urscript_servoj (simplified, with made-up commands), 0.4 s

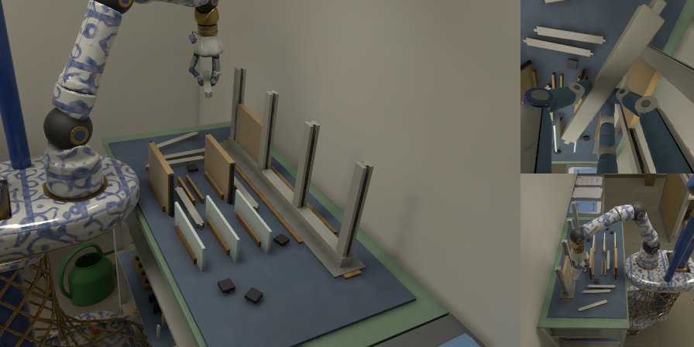R joints -20 20 6 84 -6 72 45, 513 189 285, 9 -3 -100, 95 -31 10, 11, tips 0 -28 146, 4 4 146, -5 3 146. Torso joints 584. Base. Camera -43 -1129 818, 43 74 -51, 89 -46 9
servoj([-0.3427, 0.3505, 0.1125, 1.4646, -0.1064, 1.2577, 0.7883])
rq_move(236)
set_thumb([0.000, -0.028, 0.146])
set_index([0.004, 0.004, 0.146])
set_middle([-0.005, 0.003, 0.146])
set_torso([0.584])
set_base([0.000, 0.000, 0.0000])

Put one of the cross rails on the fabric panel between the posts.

servoj([-0.2202, 0.5206, 0.1142, 1.0358, -0.1009, 1.4886, 0.4498])
rq_move(197)
set_thumb([0.000, 0.004, 0.129])
set_index([-0.031, -0.018, 0.109])
set_middle([0.029, -0.016, 0.111])
